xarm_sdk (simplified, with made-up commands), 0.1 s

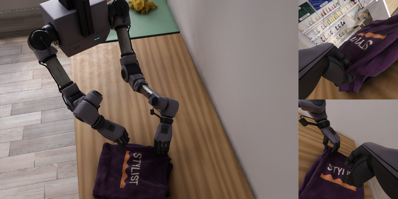R 617 -160 204, 10 8 -99, 76 64 12, 24, tips 15 27 124, 22 66 125, 5 66 125, -12 66 122, -32 67 109. L 687 3 62, 20 -25 -95, -59 74 -32, 10, tips 15 -30 125, 21 -56 126, 5 -55 126, -12 -60 121, -30 -56 109. Base. Camera 1327 -516 1370, -53 39 -75, 60 80 0
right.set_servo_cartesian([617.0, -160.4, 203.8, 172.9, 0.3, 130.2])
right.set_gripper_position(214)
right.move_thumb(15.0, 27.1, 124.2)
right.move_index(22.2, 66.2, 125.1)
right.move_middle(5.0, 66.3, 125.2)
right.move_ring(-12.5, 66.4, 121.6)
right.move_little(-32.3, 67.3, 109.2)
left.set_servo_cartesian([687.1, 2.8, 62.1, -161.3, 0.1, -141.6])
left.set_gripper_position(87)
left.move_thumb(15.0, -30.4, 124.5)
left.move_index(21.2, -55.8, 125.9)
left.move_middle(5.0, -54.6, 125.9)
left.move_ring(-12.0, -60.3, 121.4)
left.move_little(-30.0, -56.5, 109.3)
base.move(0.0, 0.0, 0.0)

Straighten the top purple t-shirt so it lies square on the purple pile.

right.set_servo_cartesian([617.0, -160.7, 203.8, 172.9, 0.3, 130.2])
right.move_thumb(15.0, 27.2, 124.1)
right.move_index(22.2, 66.8, 125.0)
right.move_middle(5.0, 66.7, 125.2)
right.move_ring(-12.3, 66.1, 121.8)
right.move_little(-32.0, 67.4, 109.2)
left.set_servo_cartesian([688.6, 2.1, 63.0, -161.8, 0.2, -141.6])
left.set_gripper_position(0)
left.move_thumb(15.0, -36.4, 124.5)
left.move_index(20.2, -48.8, 124.9)
left.move_middle(5.0, -48.6, 124.9)
left.move_ring(-12.0, -55.3, 121.4)
left.move_little(-29.0, -51.5, 109.3)
base.move(-0.1, -0.2, 0.0)
